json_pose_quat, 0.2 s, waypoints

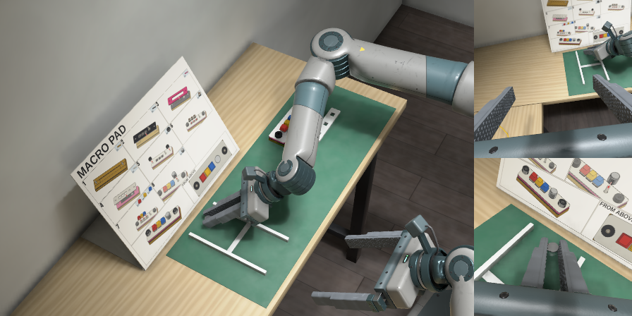R 760 -199 17, 78 -9 -62, -11 -99 0, 18. L 534 154 320, 69 -43 -58, -57 -82 -7, 128. Base. Camera 721 806 1423, -2 -64 -76, -100 8 -4
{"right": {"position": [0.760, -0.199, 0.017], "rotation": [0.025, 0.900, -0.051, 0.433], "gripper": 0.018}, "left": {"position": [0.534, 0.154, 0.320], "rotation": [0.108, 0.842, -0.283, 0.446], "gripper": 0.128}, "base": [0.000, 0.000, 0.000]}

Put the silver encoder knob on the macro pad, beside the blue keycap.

{"right": {"position": [0.760, -0.199, 0.036], "rotation": [0.024, 0.903, -0.051, 0.427], "gripper": 0.000}, "left": {"rotation": [0.108, 0.843, -0.283, 0.445]}}
